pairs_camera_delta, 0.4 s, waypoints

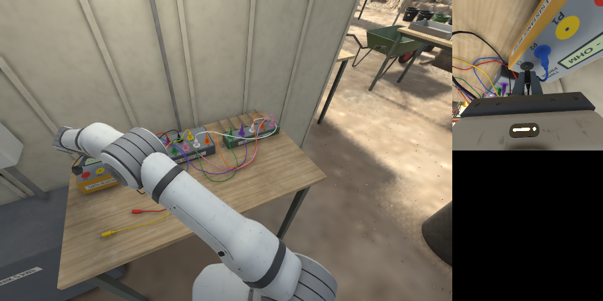R -424 33 824, 22 28 93, -90 -32 31, 12. Base. Camera 731, 0 -69 -72

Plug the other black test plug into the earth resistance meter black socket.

position x=+0 y=+1 z=+5 rotation rx=+0.0 ry=-0.1 rz=+0.0 grip=-12 | base forward=+0 left=+0 turn_left=+0.0
